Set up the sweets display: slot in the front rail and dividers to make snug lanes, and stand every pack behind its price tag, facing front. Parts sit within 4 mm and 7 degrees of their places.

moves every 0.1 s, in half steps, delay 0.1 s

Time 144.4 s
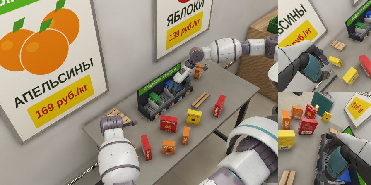C544 R550800554500600500407500462084t521506653i534610655m509610655e685725565 L451763446500600501541501409020t521462653i534422654m509421655e491716311

R535492404498548501500t500493500e557528486
R535492404498548501500e551558480
R535490404500550500500e537572477
R539492398502554501500e520566480
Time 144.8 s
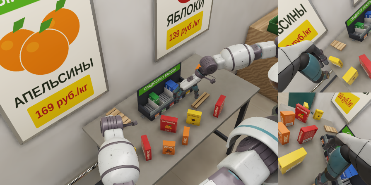C544 R557799535499600499400499495101t521497653i534619655m509619655e695734561 L451763446500600501541501409020t521462653i534422654m509421655e490716311

R540494395502556501500e502554484
R530502417502544501500
R518506447500528500500
R508510477501512498500
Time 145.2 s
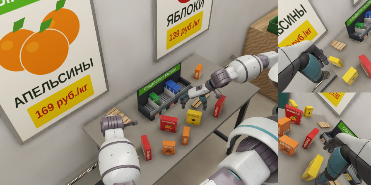C544 R564797518498600500403498526101t521497653i534619655m509619655e696741559 L451763446500600501541501409020t521462653i534422654m509421655e490716311

R504506493501504498500
R500500500
hold
hold
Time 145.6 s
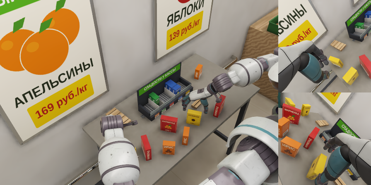C544 R565799515499600500405499532101t521497653i534619655m509619655e694744558 L451763446500600501541501409020t521462653i534422654m509421655e490716311

hold
R498516501t500501500m500499500
R497530503t500504500i500497500m500495500
R498538501t500508500i500494500m500492500
